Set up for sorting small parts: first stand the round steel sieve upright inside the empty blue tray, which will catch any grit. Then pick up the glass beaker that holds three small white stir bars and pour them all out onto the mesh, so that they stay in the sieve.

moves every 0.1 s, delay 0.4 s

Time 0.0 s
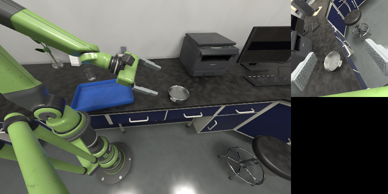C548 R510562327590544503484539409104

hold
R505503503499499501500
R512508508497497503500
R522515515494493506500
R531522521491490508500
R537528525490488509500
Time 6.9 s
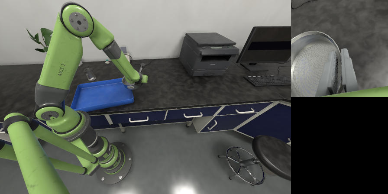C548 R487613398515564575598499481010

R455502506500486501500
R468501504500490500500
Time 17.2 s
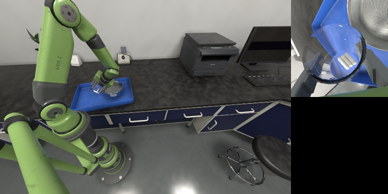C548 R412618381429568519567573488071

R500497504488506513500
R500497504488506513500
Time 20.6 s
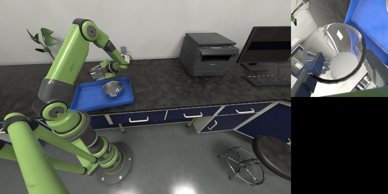C548 R403606403410543507536582455071

R487502517514494487500
R487502517515494488500
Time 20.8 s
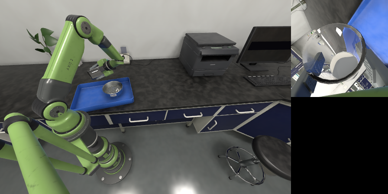C548 R400607407414551508546582465071

R486502517515494488500
R486502517515494489500
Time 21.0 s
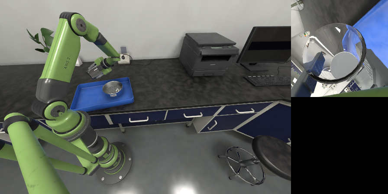C548 R397607410419559509555580475071

R486502518515494489500
R486503519516495489500
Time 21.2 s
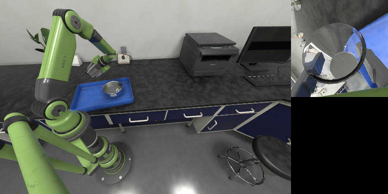C548 R394608414425565512563576486071

R486503518516495489500
R486503518516495490500
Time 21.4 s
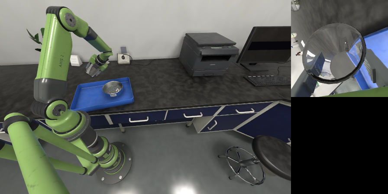C548 R391609418431570517571570500071

R485504518516494490500
R485505518517494490500
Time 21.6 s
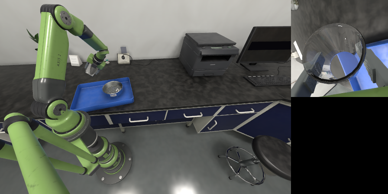C548 R388609423436574523577563511071

R486505517517495491500
R486506517517495491500
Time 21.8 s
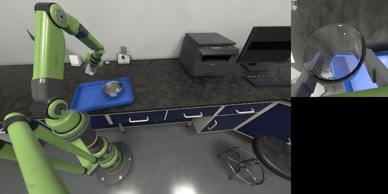C548 R385610426441575529581556521071

R485507517517495492500
R485509517518495492500
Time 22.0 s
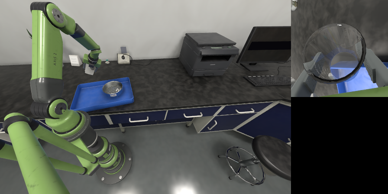C548 R381611430445576536583546531071

R486511516518495492500
R487512515518495492500
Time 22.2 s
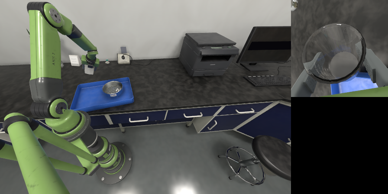C548 R378613434448574543585537539071

R488514514518495492500
R488517514518496492500
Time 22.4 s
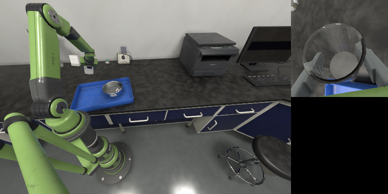C548 R375615437451571550585526546071

R489525512514497494500
R491530510508498497500
